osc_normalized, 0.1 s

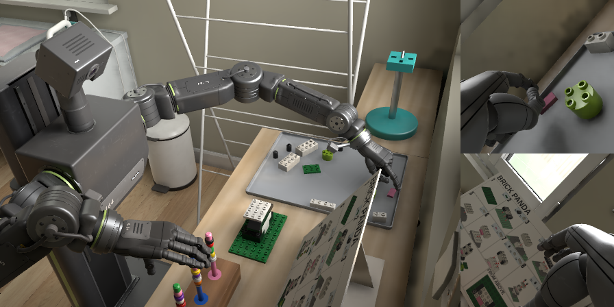R 470 -280 286, 31 14 -94, 85 40 34, 81, tips 13 -10 103, 18 89 104, 3 90 105, -11 90 102, -24 88 86. L 724 319 20, 22 -7 -97, -93 28 -23, 0, tips 28 -65 80, 24 -92 102, 5 -34 53, -8 -31 50, -18 -32 46. Base. Camera 771 -652 854, -36 70 -61, 91 40 -8

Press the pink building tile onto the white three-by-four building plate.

[0.000, 0.000, 0.000, 0.000, 0.000, 0.000, -1.00, 0.000, 0.000, 0.000, 0.000, 0.000, 0.000, 0.000, 0.000, 0.000, 0.000, 0.000, 0.000, 0.000, 0.000, 0.000, 0.001, 0.009, -0.019, -0.003, -0.025, -0.008, 1.00, 0.000, 0.000, 0.000, 0.000, 0.000, 0.000, 0.000, 0.000, 0.000, 0.000, 0.000, 0.000, 0.000, 0.000, 0.000, 0.000, 0.000, 0.000]
